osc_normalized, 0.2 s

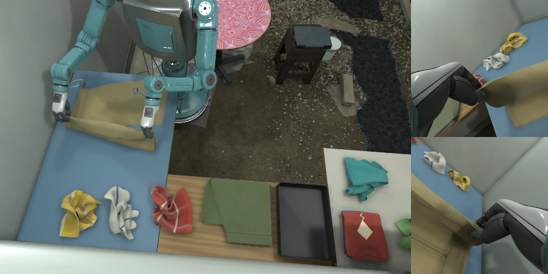R 664 -271 93, 26 2 -97, 96 8 26, 1, tips 15 35 125, 21 51 126, 1 52 126. L 632 151 152, 25 5 -97, -95 -18 -26, 0, tips 17 -42 122, 16 -58 125, 4 -55 125. Base. Camera 1021 520 1213, -39 -11 -92, -31 95 2

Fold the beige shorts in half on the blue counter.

[0.000, 0.000, 0.000, 0.000, 0.000, 0.000, 1.00, 0.000, 0.000, 0.000, 0.000, 0.000, 0.000, 0.000, 0.000, 0.000, 0.000, 0.000, 0.000, 0.000, 0.000, 0.000, 1.00, 0.000, 0.000, 0.000, 0.000, 0.000, 0.000, 0.000, 0.000, 0.000, -0.053, -0.011, 0.000]
